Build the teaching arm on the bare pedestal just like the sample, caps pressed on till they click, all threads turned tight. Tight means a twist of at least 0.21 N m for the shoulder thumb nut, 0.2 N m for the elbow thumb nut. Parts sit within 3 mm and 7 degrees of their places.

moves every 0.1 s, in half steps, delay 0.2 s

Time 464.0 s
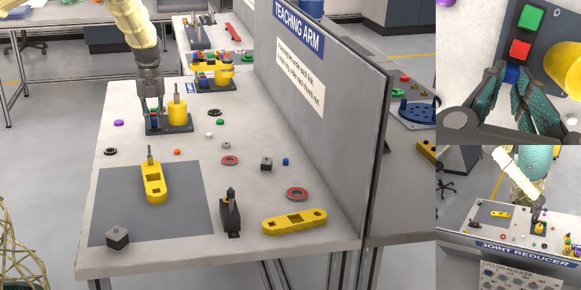C528 R446650583500600500599500516019e433518490

hold
R500500500
hold
hold
R500484500
R502470499
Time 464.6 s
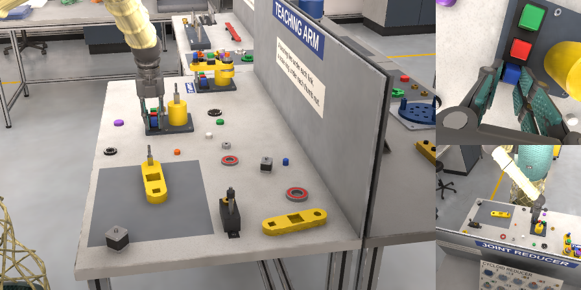C528 R446650583500600500599500516027e433518490

R511462491
R523464477
R553470450499508502500e501494442
R580480427499518502507e505504427
R592490415500524500500e505508427
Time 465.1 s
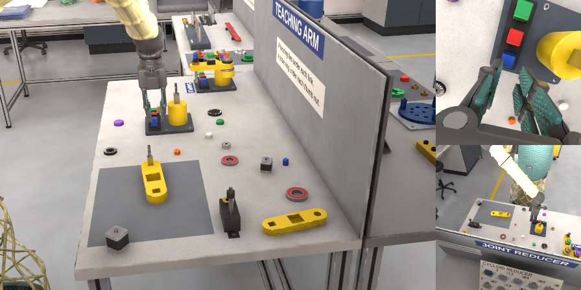C528 R452641578500600499599500513027e432514482

R594494414500528500512e504508433
R594496414500532500500e502510438
R594500414500536500507e503512445
R595502412498538499500e502514453
R595502412498538499508e501516457
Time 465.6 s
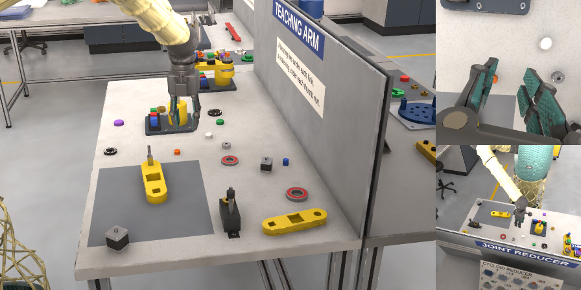C528 R478640554499600500599501485049e433517463

R595504412499538498500e502520461
R594504414501538498508e505522466
R594506414500538500500e507526473
R596506414498538499503e508530477
R596508414499536498500e509534482
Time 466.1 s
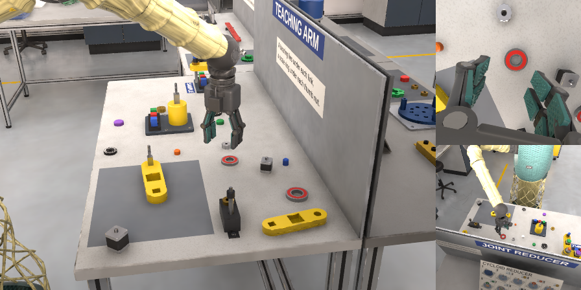C528 R502641532499600500588501453065e434521454

R594510414499534498500e510536486
R594512414499532498500e513544491
R592514415500528500500e516552496
R586520420500518500500e516558500
R578522428499510498500e517558505
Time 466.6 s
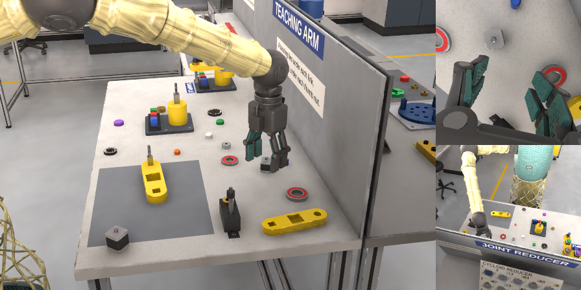C528 R531644505498600500567501426068e438535449

R552524452
R529522479
R512512495499500498500
hold
hold
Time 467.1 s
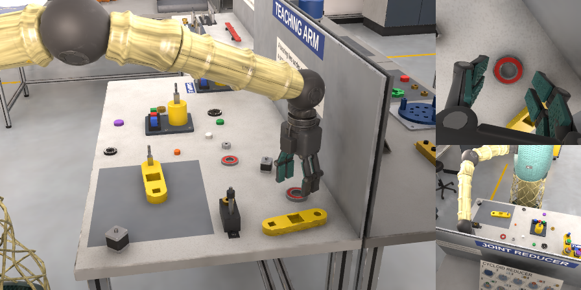C528 R543649494499600500563501422068e441546450

hold
hold
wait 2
R499498504
hold
hold
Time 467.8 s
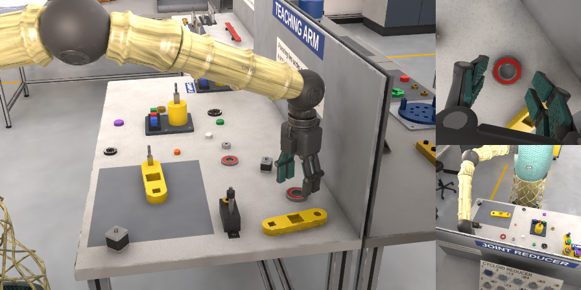C528 R543649494500600500563500422068e441546450

hold
R499514504
R498530506
R499534504
R499526502
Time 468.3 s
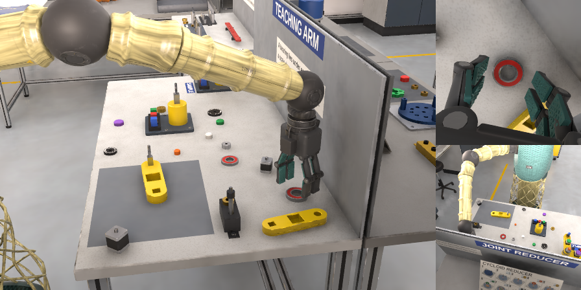C528 R543651494500600500563500422068e441547451

R499512502
hold
hold
hold
R500500500500500500476
hold
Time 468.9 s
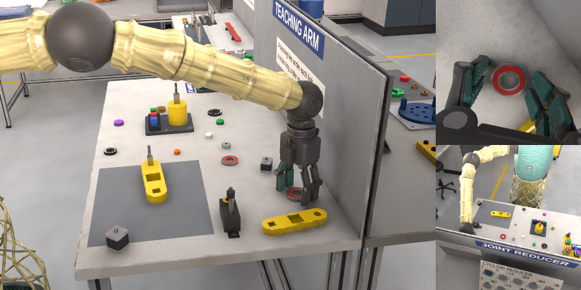C528 R543656495500600500563500422068e442550452

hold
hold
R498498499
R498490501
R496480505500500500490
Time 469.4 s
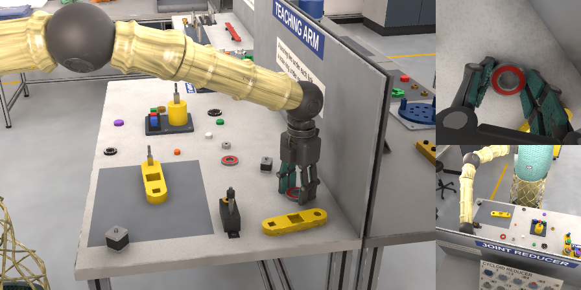C528 R543656495500600500563500422052e442550452

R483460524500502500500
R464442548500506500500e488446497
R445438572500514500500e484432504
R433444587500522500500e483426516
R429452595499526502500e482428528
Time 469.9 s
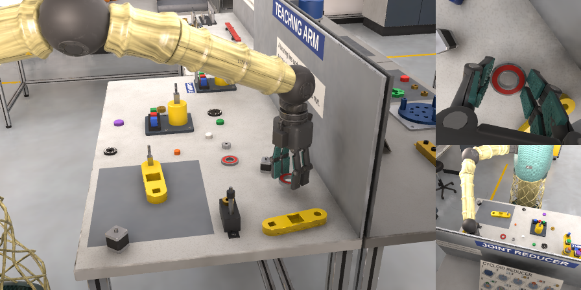C528 R536645504500600500559500419053e439539452

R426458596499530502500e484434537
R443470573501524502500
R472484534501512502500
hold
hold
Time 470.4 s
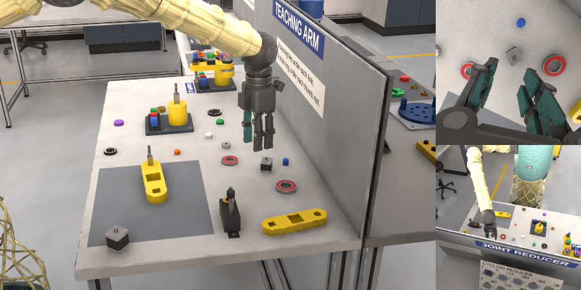C528 R520636524500600500540500408042e435523459

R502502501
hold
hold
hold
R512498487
